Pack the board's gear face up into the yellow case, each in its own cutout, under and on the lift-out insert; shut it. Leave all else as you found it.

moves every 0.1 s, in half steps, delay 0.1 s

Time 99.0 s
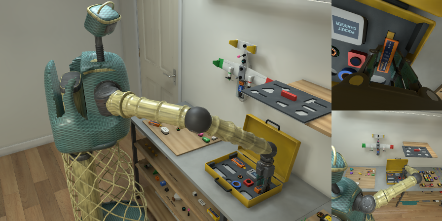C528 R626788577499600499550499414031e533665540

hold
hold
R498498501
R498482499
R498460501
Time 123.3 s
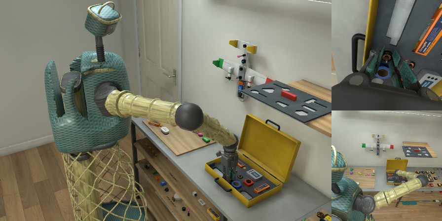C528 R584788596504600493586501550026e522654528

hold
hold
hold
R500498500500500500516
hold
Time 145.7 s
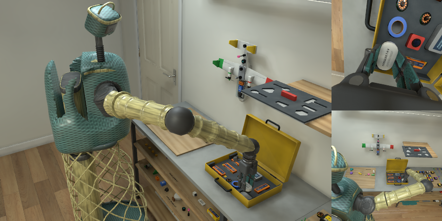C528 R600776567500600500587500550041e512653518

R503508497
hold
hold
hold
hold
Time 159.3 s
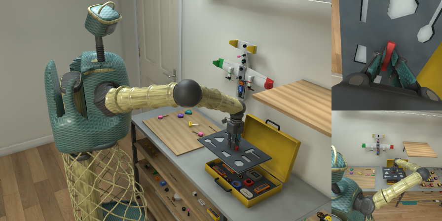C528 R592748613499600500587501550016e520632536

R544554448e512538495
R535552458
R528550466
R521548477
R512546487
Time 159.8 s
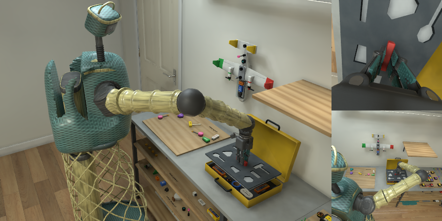C528 R602764601500600500587500550016e524641535

R505542495
R502534499e511524505
R499518502
R498504501
hold
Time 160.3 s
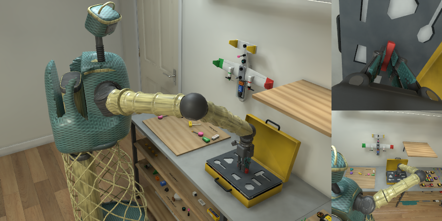C528 R603773600500600500587500550016e527647537

hold
hold
hold
R499502502500498500500
R499506502
R499510502
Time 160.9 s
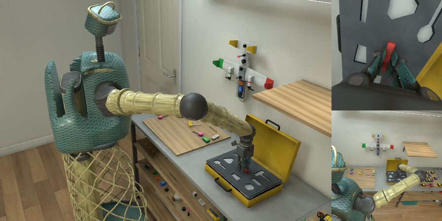C528 R603774600500600500586500550016e527647537

R500510500
R500508500
R499506502
hold
hold
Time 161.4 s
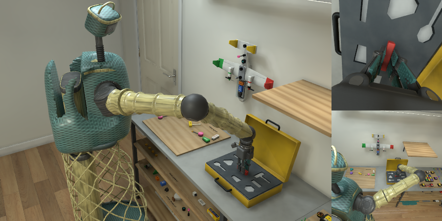C528 R603777600500600500586500551016e528649538

hold
hold
R498500499
R498504499
R499506502
R499504502
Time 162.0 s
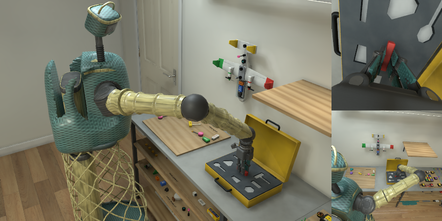C528 R603778600500600500586500551016e528649538

hold
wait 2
R499498502
hold
hold
R499500502500500500540
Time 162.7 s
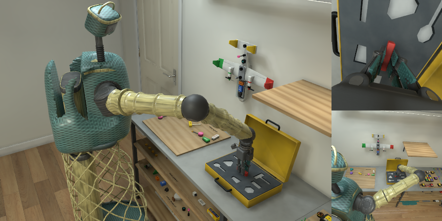C528 R603778600500600500586500551016e528649538

R499500502500500500540
R500500500500500500540
R498498499500500500540
R498498499500500500522
hold
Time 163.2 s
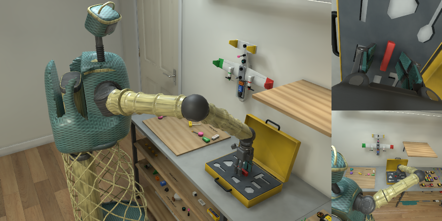C528 R603779600500600500586500551073e528649538

R499500502
hold
R499488502
R499470502
R497458503
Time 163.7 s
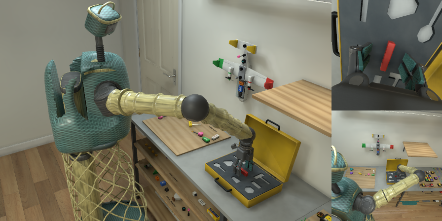C528 R603778600500600500586500551080e528649538

R495458511e490482493
R490464522e494484498
R486474535498498499500e502484509
R478480554498494499500
R469486572499488502500
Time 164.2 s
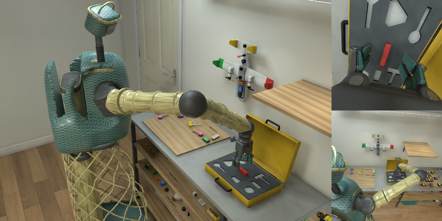C528 R602768604501600500586499551080e526644538

R464488583500484500500e519488535
R459492592500480500500
R458496598502480501500
R458498603502478501500e528488556
R458498604500478500500e529492558
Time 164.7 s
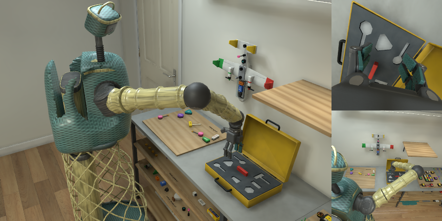C528 R592766626500600500577500563080e532639548

R457500602500478500500e530494563
R457500600500480500500e528496562
R455500600499480502500
R457498600502480501500
R457498600502480501500e524496571
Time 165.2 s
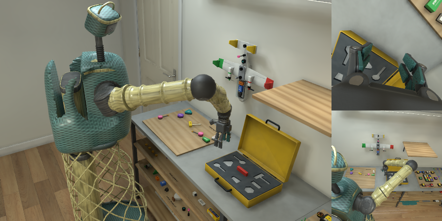C528 R580766653500600499563500578080e540637566

R457500600502478501500e523502573
R457500600500478500500e522502577
R457500600500480500500e519502578
R457498602502480501500e517502580
R457498600502480501500e514504581
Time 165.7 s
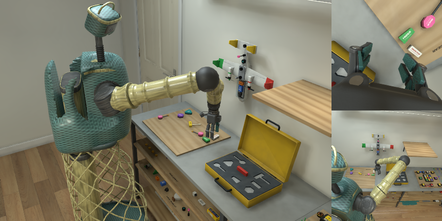C528 R567766683500600499545500589080e547636591

R457500600500478500500e513506580
R457500600500478500500e510508584
R457500600500480500500e507510585
R457500600502480501500e504510582
R455500600502480501500e501512584
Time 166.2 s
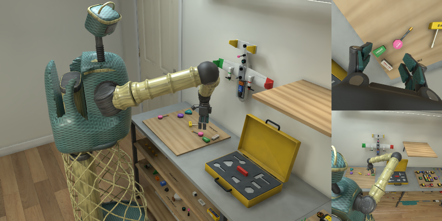C528 R557766707500600499528501596080e549638610

R458500596500480500500e499516585
R461502593500480500500e496516582
R463504587502482501500e494516573
R466506576502484501500e494518567
R471508565501486498500e494520559
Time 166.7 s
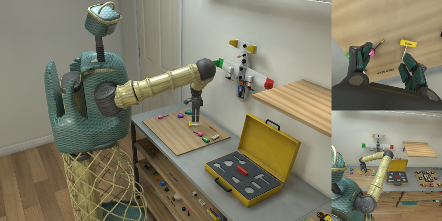C528 R546766733500600499510501599080e548642633

R476512556501488498500
R479516546502492501500
R484516535502496501500
R489518524
R494520515
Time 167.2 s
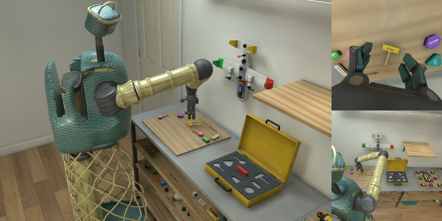C528 R540770747500600500501500600080e547647646

R498516508
hold
R498502499500498500500
hold
hold
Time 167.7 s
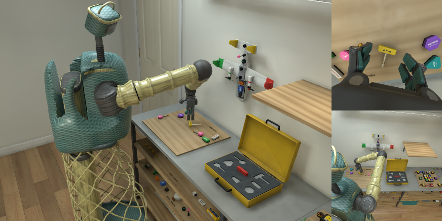C528 R539773749500600500500500600080e546649649

R501520502e503518505
R503544503500498500500e503532511
R501558502e502538515
R499556502e503540513
R499542502
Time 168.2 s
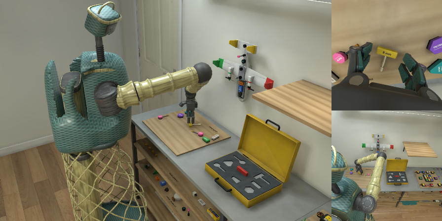C528 R539781749500600500499500600080e547655651

R500530500
R501514498
hold
hold
hold
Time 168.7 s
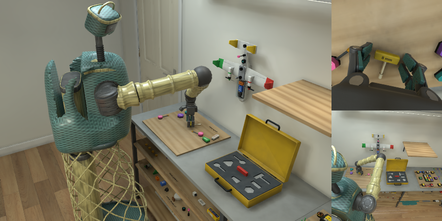C528 R539788749500600500499500600080e547660653

hold
hold
R501500502
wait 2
R500500500
hold
R500500500500500500460
R500500500500500500460
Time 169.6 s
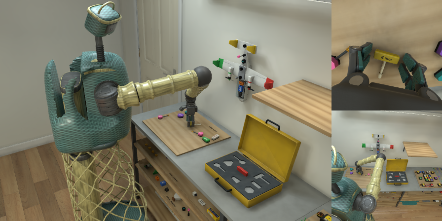C528 R540788750500600500499500600080e547660653

R500500500500500500460
R500500500500500500460
R500496500500500500490
R499476498500500500490
R499454496500500500490e501468484
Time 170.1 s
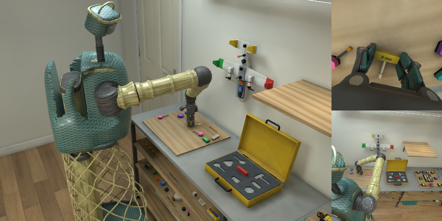C528 R540787750500600500499500600063e547660653

R504436485501504498500e502456471
R509430469500506500500e503450459
R516434452500510500500e505450447
R519446439499514502500e506454435
R524460422499516502500e507462423
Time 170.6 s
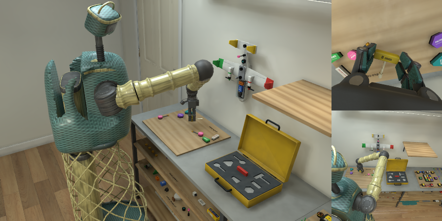C528 R542771742501600500505500600063e547648644

R530470409499518502500e506464414
R534482402500518500500e504472412
R537488400498518499500e503476409
R539496399498518501500e502484413
R540498401498518499500e498484412
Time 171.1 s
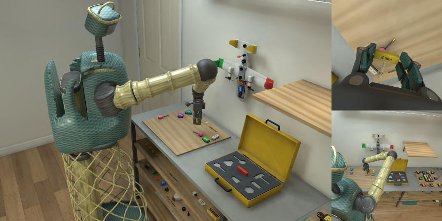C528 R552765714500600500523500597063e549638616

R541500399498518499500e495490413
R541500399500518500500e493494415
R543500400500518500500e491494414
R544500404500518500500e488496418
R546500405498518499500e486498419
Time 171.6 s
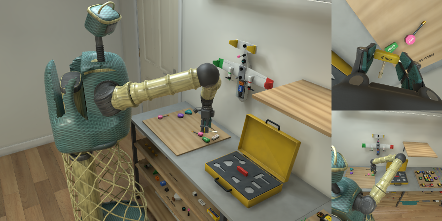C528 R562765689500600501538499593063e547636596

R548500405498518499500e484500423
R550498404498518499500e482500424
R550498406500518500500e480502426
R551498406500518500500e478504429
R553498407498518499500e478506431
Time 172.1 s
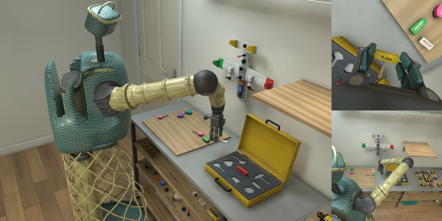C528 R575765664500600501553499585063e543636574

R553500407498518499500
R555500410500518500500
R557498410500518500500e480512446
R559498411498518499500e481514451
R559500411498518499500e483514458
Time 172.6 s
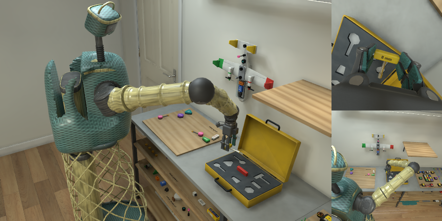C528 R591765639500600501567500575063e537639557

R560500413498518499500e484514462
R562498414498518499500e485516465
R561498416498518499500e488518470
R561500417501518498500
R559504423501518498500
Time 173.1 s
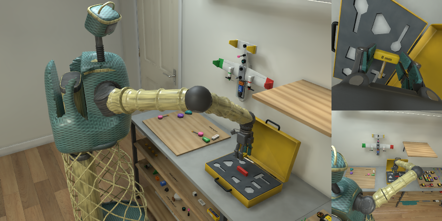C528 R607765615499600500578500562063e533644547

R555504432498516499500
R547504443498512499500
R540506453499510498500e502520494
R534510460499508498500
R528512468
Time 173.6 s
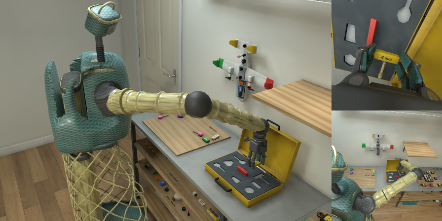C528 R621767599500600500585500552063e532649544

R521514477500502500500
R513516485
R507514491
R503508497
hold
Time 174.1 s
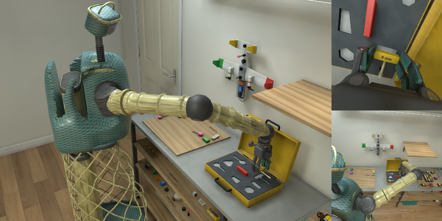C528 R625771593500600500586500551063e533653545

hold
hold
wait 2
R497498503
hold
hold
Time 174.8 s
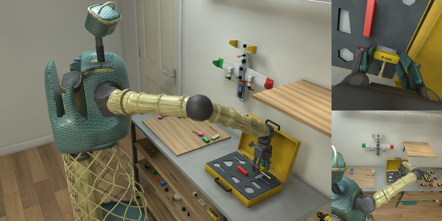C528 R625771594500600500586500551063e534653545

hold
R500508500
R500518500
R499522502
R499522502
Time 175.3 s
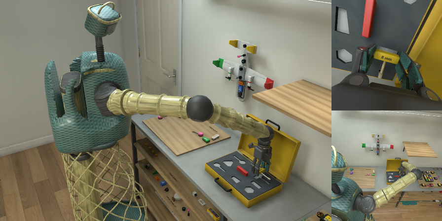C528 R625774594500600500586500551063e534654545

R498522501
R498520499
R500516500
R500510500
R499504502
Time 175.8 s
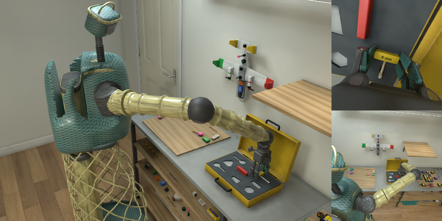C528 R625780594500600500586500551063e536657547

Re499508496
hold
hold
R499498502500500500510
R499498502500500500508
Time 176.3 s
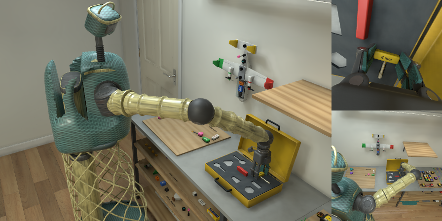C528 R625780594500600500586500551063e535658546

hold
hold
R498496499
R498480501
R495462503
R487454511500502500500
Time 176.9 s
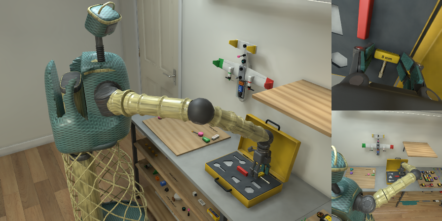C528 R625778594500600500586500551071e535657546

R472460519500506500500
R458468532498512499500
R443476540500520500500
R430480555500528500500e487464494
R423486567500532500500e491466502
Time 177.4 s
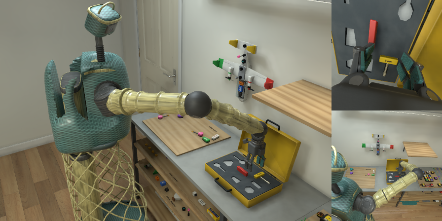C528 R616769600501600500591499542071e531647543

R422490578500534500500e499464516
R423496582501536502500e505464526
R427498588501536502500e512466539
R433498591500536500500e517470549
R439498597500536500500
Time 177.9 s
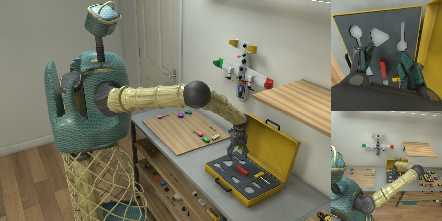C528 R596767620501600500599499512071e531637548

R448500602502536501500
R455500606501536502500e528478579
R461498609501536502500e528484583
R466498611502534501500e527486589
R475500611500534500500e525486594
